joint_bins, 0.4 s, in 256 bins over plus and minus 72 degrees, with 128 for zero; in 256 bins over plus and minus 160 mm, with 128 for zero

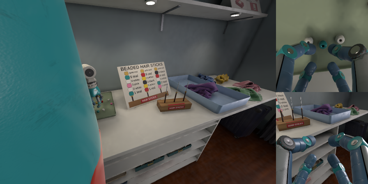R joints 5 29 -72 108 -86 -42 -123, 320 -29 147, 85 53 0, 38 -61 -70, 30, tips 0 -22 123, 22 0 123, 0 21 123, -22 0 123. L joints -37 58 15 99 -117 72 11, 150 620 64, 0 0 -100, 92 39 0, 29, tips 0 21 123, 21 0 123, 0 -21 123, -21 0 123. Torso joints 565. Base. Head 58 28. Camera 124 77 407, 47 75 -47, 85 -53 0

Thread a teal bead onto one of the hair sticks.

128 128 128 128 128 128 128 59 128 128 128 128 128 128 128 128 128 128 128 128 135 124 120 118 123 123 125 58 128 128 128 128 128 128 128 128 128 128 128 128 128 128 128 128 128 128
